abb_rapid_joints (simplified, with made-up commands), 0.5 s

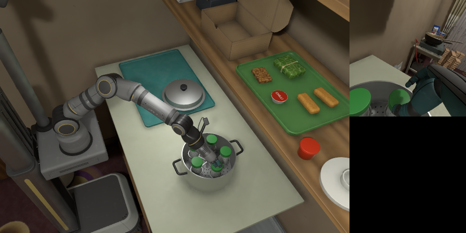R joints 5 48 -48 74 33 29 42, 568 -376 973, 45 3 -89, 8 -100 0, 26, tips 13 13 105, 12 67 106, 5 36 63. Torso joints 518. Base. Camera 192 -879 1952, 24 60 -76, 93 -38 -1
MoveAbsJ [5.4,47.8,-47.8,73.6,33.2,28.6,42.4], v10, fine, tool0;
g_MoveTo 26.1;
Set_thumb [12.5,12.7,104.7];
Set_index [12.2,66.7,105.7];
Set_middle [5.1,36.2,62.6];
Set_torso [517.8];
Set_base [0.0,0.0,0.0];

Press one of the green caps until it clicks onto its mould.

MoveAbsJ [-6.7,43.2,-56.7,81.9,30.6,30.4,46.9], v100, fine, tool0;
g_MoveTo 8.4;
Set_thumb [12.6,20.5,103.8];
Set_index [12.4,52.0,104.9];
Set_middle [5.1,36.2,62.8];
Set_base [-0.1,0.0,0.0];
